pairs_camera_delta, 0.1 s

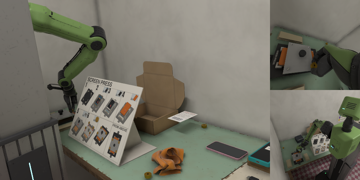R -351 108 1534, 11 97 23, -8 -22 97, 16, tips 14 31 124, 24 63 125, 6 62 124, -10 43 55. Base. Camera 528, -10 -96 -26

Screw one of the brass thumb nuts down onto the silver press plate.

position x=+0 y=+5 z=+2 rotation rx=+0.0 ry=+0.4 rz=+0.4 grip=-15 thumb thumb_x=+2 thumb_y=+19 thumb_z=-6 index index_x=-2 index_y=-10 index_z=-4 middle middle_x=+0 middle_y=-8 middle_z=-3 ring ring_x=+0 ring_y=+0 ring_z=+0 | base forward=+0 left=+0 turn_left=+0.0
